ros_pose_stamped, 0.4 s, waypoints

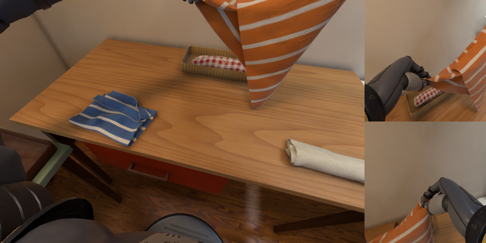R 601 -219 1316, 53 68 -51, 84 -47 25, 0, tips 13 43 122, 19 55 126, 4 58 126, -13 50 122, -27 52 109. L 625 114 1167, 25 -65 -72, -86 19 -48, 0, tips 15 -41 125, 22 -52 126, 3 -50 126, -13 -47 122, -28 -49 109. Base. Head 15 52. Camera 123 20 1287, 60 16 -79, 26 -97 0
right_pose: {position: {x: 0.6010, y: -0.2190, z: 1.3163}, orientation: {x: -0.717, y: -0.490, z: -0.472, w: 0.149}}
right_gripper: {position: 0.0000}
right_thumb: {thumb_x: 0.0134, thumb_y: 0.0432, thumb_z: 0.1221}
right_index: {index_x: 0.0186, index_y: 0.0553, index_z: 0.1255}
right_middle: {middle_x: 0.0038, middle_y: 0.0584, middle_z: 0.1262}
right_ring: {ring_x: -0.0127, ring_y: 0.0500, ring_z: 0.1218}
right_little: {little_x: -0.0274, little_y: 0.0520, little_z: 0.1093}
left_pose: {position: {x: 0.6245, y: 0.1139, z: 1.1667}, orientation: {x: 0.519, y: -0.768, z: 0.365, w: 0.081}}
left_gripper: {position: 0.0000}
left_thumb: {thumb_x: 0.0147, thumb_y: -0.0411, thumb_z: 0.1248}
left_index: {index_x: 0.0221, index_y: -0.0520, index_z: 0.1262}
left_middle: {middle_x: 0.0030, middle_y: -0.0496, middle_z: 0.1257}
left_ring: {ring_x: -0.0129, ring_y: -0.0474, ring_z: 0.1218}
left_little: {little_x: -0.0279, little_y: -0.0493, little_z: 0.1088}
base: {forward: 0.0000, left: 0.0000, turn_left: 0.000}
head: {pan: 0.261, tilt: 0.907}

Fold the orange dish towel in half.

right_pose: {position: {x: 0.6070, y: -0.2243, z: 1.2813}, orientation: {x: -0.686, y: -0.542, z: -0.457, w: 0.164}}
right_thumb: {thumb_x: 0.0187, thumb_y: 0.0642, thumb_z: 0.1121}
right_index: {index_x: 0.0194, index_y: 0.0398, index_z: 0.1193}
right_middle: {middle_x: 0.0041, middle_y: 0.0484, middle_z: 0.1218}
right_ring: {ring_x: -0.0120, ring_y: 0.0508, ring_z: 0.1218}
right_little: {little_x: -0.0275, little_y: 0.0520, little_z: 0.1093}
left_pose: {position: {x: 0.6222, y: 0.1289, z: 1.1757}, orientation: {x: 0.545, y: -0.784, z: 0.295, w: 0.019}}
left_thumb: {thumb_x: 0.0185, thumb_y: -0.0713, thumb_z: 0.1098}
left_index: {index_x: 0.0189, index_y: -0.0324, index_z: 0.1172}
left_middle: {middle_x: 0.0045, middle_y: -0.0415, middle_z: 0.1212}
left_little: {little_x: -0.0277, little_y: -0.0492, little_z: 0.1087}
